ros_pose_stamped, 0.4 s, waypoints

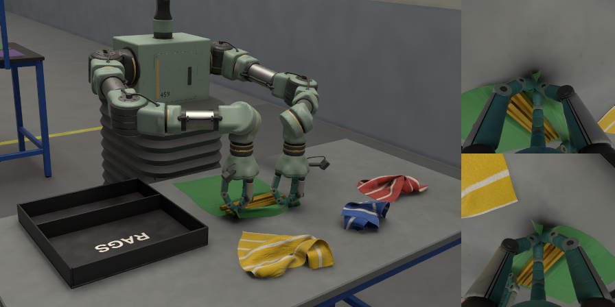R 577 -109 40, 2 0 -100, -100 4 -2, 2, tips 0 -3 147, 8 8 147, -11 6 143. L 594 61 14, 0 0 -100, 100 -4 0, 3, tips 0 1 146, 9 -9 146, -12 -7 142. Base. Camera 1557 -945 655, -73 59 -34, 62 78 4
right_pose: {position: {x: 0.5770, y: -0.1086, z: 0.0397}, orientation: {x: -0.694, y: 0.719, z: -0.009, w: 0.007}}
right_gripper: {position: 0.0018}
right_thumb: {thumb_x: 0.0000, thumb_y: -0.0033, thumb_z: 0.1466}
right_index: {index_x: 0.0081, index_y: 0.0076, index_z: 0.1468}
right_middle: {middle_x: -0.0106, middle_y: 0.0063, middle_z: 0.1427}
left_pose: {position: {x: 0.5936, y: 0.0606, z: 0.0142}, orientation: {x: 0.720, y: 0.694, z: 0.000, w: 0.001}}
left_gripper: {position: 0.0027}
left_thumb: {thumb_x: 0.0000, thumb_y: 0.0013, thumb_z: 0.1455}
left_index: {index_x: 0.0089, index_y: -0.0091, index_z: 0.1456}
left_middle: {middle_x: -0.0120, middle_y: -0.0074, middle_z: 0.1424}
base: {forward: 0.0000, left: 0.0000, turn_left: 0.000}

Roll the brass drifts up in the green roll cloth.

right_pose: {position: {x: 0.5772, y: -0.1088, z: 0.0403}, orientation: {x: -0.695, y: 0.719, z: -0.005, w: 0.004}}
right_gripper: {position: 0.0253}
right_thumb: {thumb_x: 0.0000, thumb_y: 0.0224, thumb_z: 0.1288}
right_index: {index_x: -0.0234, index_y: -0.0132, index_z: 0.1201}
right_middle: {middle_x: 0.0122, middle_y: -0.0067, middle_z: 0.1264}
left_pose: {position: {x: 0.5896, y: 0.0619, z: 0.0192}, orientation: {x: 0.720, y: 0.694, z: -0.001, w: 0.001}}
left_gripper: {position: 0.0215}
left_thumb: {thumb_x: 0.0000, thumb_y: -0.0223, thumb_z: 0.1282}
left_index: {index_x: -0.0204, index_y: 0.0120, index_z: 0.1219}
left_middle: {middle_x: 0.0093, middle_y: 0.0054, middle_z: 0.1272}
